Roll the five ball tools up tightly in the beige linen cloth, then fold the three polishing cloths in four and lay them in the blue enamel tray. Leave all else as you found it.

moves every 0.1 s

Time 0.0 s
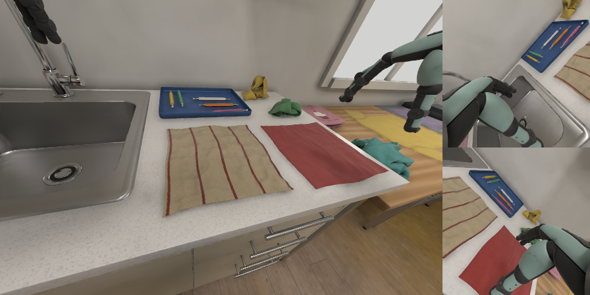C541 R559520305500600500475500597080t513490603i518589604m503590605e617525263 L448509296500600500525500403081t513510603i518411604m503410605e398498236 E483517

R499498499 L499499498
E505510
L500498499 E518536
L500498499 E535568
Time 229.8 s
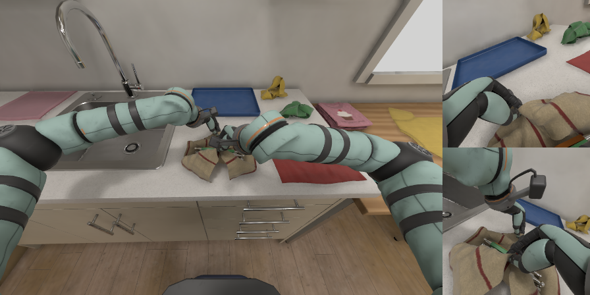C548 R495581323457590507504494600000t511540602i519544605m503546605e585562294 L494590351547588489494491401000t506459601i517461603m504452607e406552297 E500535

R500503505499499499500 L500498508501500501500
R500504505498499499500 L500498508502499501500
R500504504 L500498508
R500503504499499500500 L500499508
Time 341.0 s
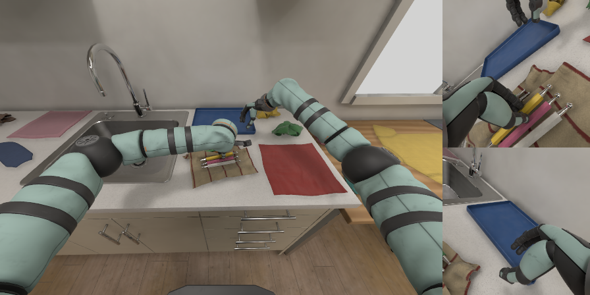C544 R523589383469594489467500594035t512515604i518563606m503564605e577564301 L498608356508600502523500403007t512473605i516453606m504453606e429560306 E500535

L499499498500499500500t501487496i501506497m500503498
Lt501495498i501500499m500499499
Lt500497499i500498499m500498499
Li500499500
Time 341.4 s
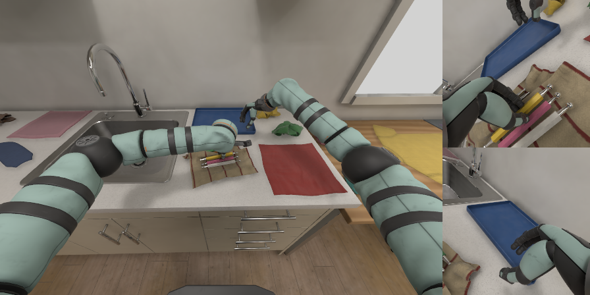C544 R523589383469594489467500594035t512515604i518563606m503564605e577564301 L498608356508600502524500403010t512473605i518451605m504451606e429560306 E500535

Lm499500499
Lt501500499i500497500m499496499
Li500497499
Li500497499
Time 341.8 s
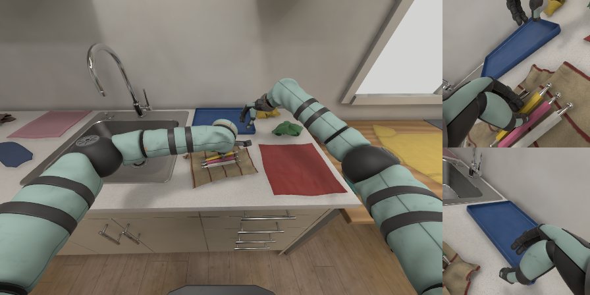C544 R523589383469594489467500594035t512515604i518563606m503564605e577564301 L498608356508600502524500403012t513473604i518448605m503448605e429560306 E500535

Lt500501500i500499500m500500501
Lt500504500i500497500m500497500
Lm501498500
Li500498500
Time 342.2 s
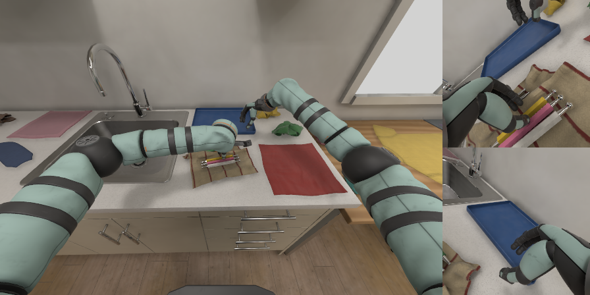C544 R523589383469594489467500594035t512515604i518563606m503564605e577564301 L498608356508600502524500403018t513476604i518445605m503445605e429560306 E500535

hold
L499494499t500502500i500499500m500498500
L499488499
L499484499t500502500i500498500m500498500
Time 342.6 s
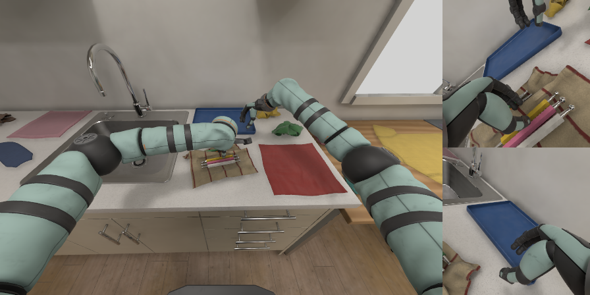C544 R523589383469594489467500594035t512515604i518563606m503564605e577564301 L498605356508600502524500403021t513478604i518444605m504443605e429558307 E500535

L499482499
L492483501500501501500t500503500i500497500m500498500
L479486504499503502500
R496500497501500498500 L469488507499505503500t500504500i500497500m500497500e477492496
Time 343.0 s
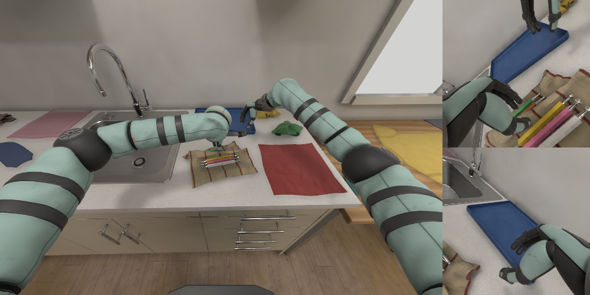C544 R523589383468594489467500594035t512515604i518563606m503564605e577564301 L493599357507600502522500402026t513480604i518441605m504442605e425555306 E500535

R490503494502500495500 L467488507499505504500
R487505492503499493500 L467488507499505504500t500503500i500497500m500496500
R488506492503499492500 L467488508500505503500
R488505492503499491500 L469491508500505503500t500502500
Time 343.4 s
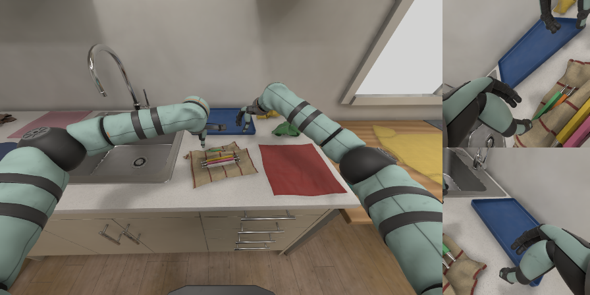C544 R518593380480598493466500594035t512515604i518563606m503564605e576564301 L477595362501600500513500401033t513483604i518438605m504437605e414552304 E500535

R487505491503499491500 L472496507500505502500
R488506492503499492500 L474499507500505500500i500499500
R488506492504499492500 L474501507500506500500
R488505492504499492500 L474501507500506500500t500501500m500499500
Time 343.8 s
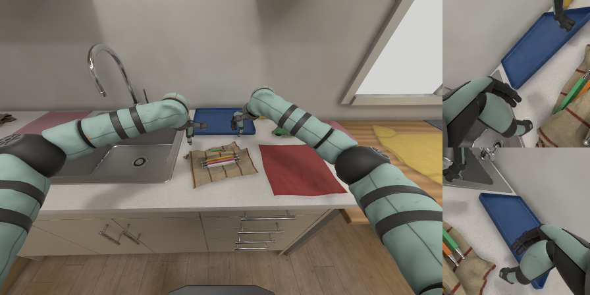C544 R513596377493600498464499593035t512515604i518563606m503564605e574565302 L465595365500600500504500400034t512484604i518437605m504437605e405553300 E500535

R488505492503499492500 L474500507500506500500
R490504493502499493500 L480499506500504500500
R496501496 L491499502
hold
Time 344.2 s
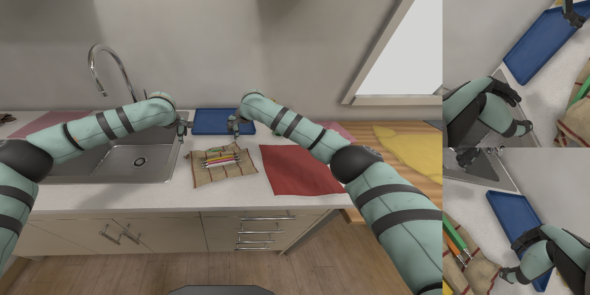C544 R510598376501600500463500593035t512515604i518563606m503564605e572565303 L459596368500600500499500400036t512485604i518437605m504436605e400554298 E500535

hold
hold
hold
R492500495500503500500t500503500i500497500m500497500 L496498497501500499500
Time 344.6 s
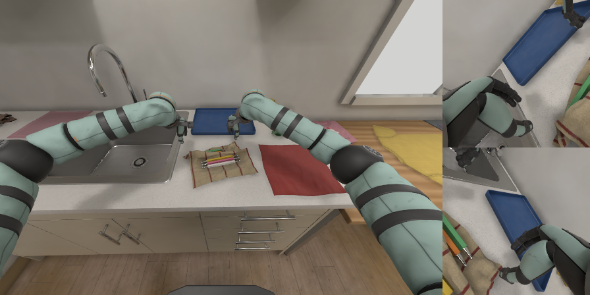C544 R510598376500600500464500593035t512515604i518563606m503563605e571565303 L458595368500600500499500400036t512485604i518437605m504436605e399554298 E500535

R484502491500506500500t500504500m500498500 L492498496501500498500t501496500i500502500m500501500
R481502490501507500500t500502500m500498500 L491498496500500497500t500499500i500501500m500502500
R481502490501508500500t500505500i500494500m500495500 L491498496500500497500t500497500i500501500m500501500
R481502490500508500500m500495500 L491499496500500497500t500500501m500501500
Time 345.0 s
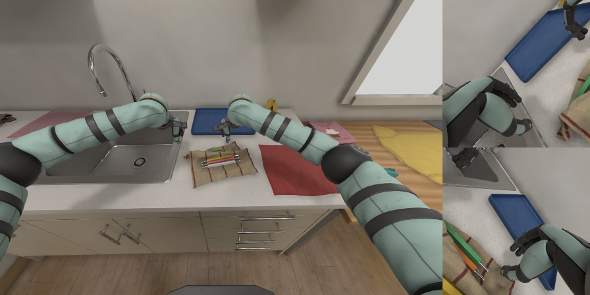C544 R501600372500600500475500597026t513520604i518558606m503559605e567565304 L455595367505600500499500400032t513482604i518438605m504437605e395555295 E500535

R483502491500506500500t500504500i500494500m500495500 L491499496500501497500t500498500i500501500
R486503492500503500500t500504500m500495500 L491498496500500497500t501494499i500504500m500502500
R489504492t500502499i500497499m500499499 L492498496500500498500t500499500i500499500m500499500
R491505493t500507498i500495498m500498499 L496498497500500499500t500496500i500502500m500501500
